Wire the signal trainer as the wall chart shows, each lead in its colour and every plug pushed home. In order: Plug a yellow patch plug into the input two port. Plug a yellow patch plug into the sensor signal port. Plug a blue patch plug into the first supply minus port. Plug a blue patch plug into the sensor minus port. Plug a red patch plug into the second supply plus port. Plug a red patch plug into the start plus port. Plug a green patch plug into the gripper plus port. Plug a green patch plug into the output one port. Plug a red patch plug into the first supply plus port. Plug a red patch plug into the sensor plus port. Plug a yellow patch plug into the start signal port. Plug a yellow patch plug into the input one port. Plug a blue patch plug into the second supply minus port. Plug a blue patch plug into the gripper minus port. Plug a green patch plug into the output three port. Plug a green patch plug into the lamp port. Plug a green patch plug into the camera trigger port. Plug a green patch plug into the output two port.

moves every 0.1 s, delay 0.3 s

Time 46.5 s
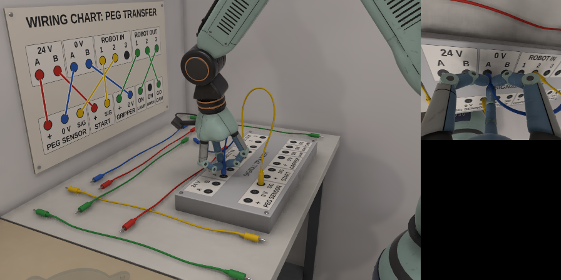C521 R510589451517597516572477565008t500488631i510505631m488507632e549466407

R500507500t500511492i486492488m515491487
R501507500t500513491i484491486m517489485
R501508500i484491487m517489486
R501508501
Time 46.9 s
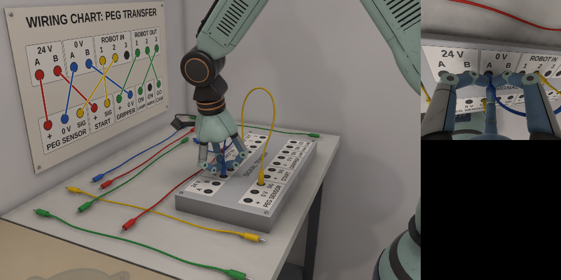C521 R509590451517597516572477565008t500489630i510505630m489507631e548466407

R501507501
R501507501
hold
hold
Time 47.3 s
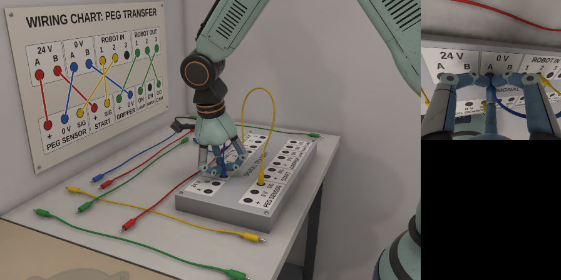C521 R509592451516597516572477565008t500489630i510505630m489507631e547467408

R501503501
R501499501t500509495i487493490m514492490
R501498500t500503498i495497497m505497497
R501496500t500499499i501501500m500501500
R501488500t500497499i502502500m498502500
R500478500t500500499i500501500m500500499
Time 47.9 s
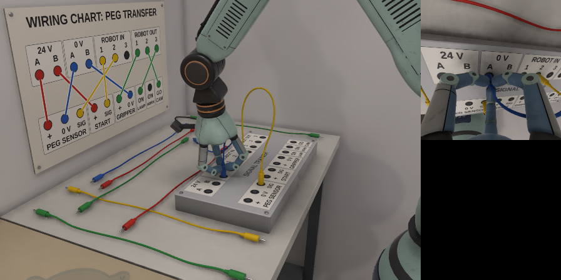C521 R509591451517597516572477565008t500488631i510505631m489507631e548467408

R500466500t500495501i505504501m495503501
R500455500t500493501i507504501m494503501
R500446500t500481504i517510503m483509504
R500440501500502501500t500480510i522513514m476514515
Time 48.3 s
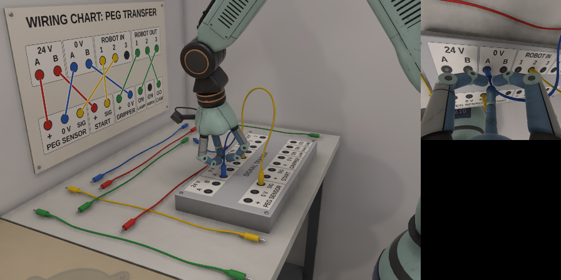C521 R509584451517597516572477565010t500487630i511506631m488508631e550465406

R499440506500508505500t500476515i519511513m479512514
R498444515500516509500t500490509i506504502m497502499
R495462534500522512500t500496502i503502500m500500499
R492482551501525515500t500503497i497498494m504497494
